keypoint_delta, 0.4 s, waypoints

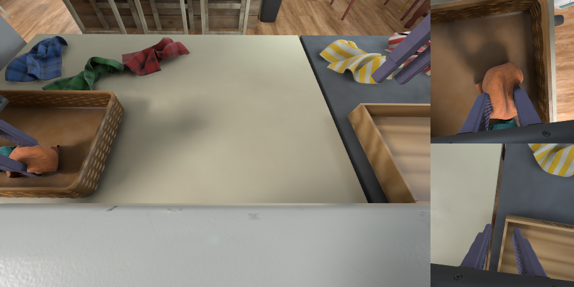R 355 229 290, -7 100 0, 100 7 -1, 39. L -384 342 151, -1 100 0, 0 0 -100, 35. Base. Head 0 60. Camera 1145, 0 87 50, 100 0 0

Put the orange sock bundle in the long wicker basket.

L500496500500500473500500527 B500500500
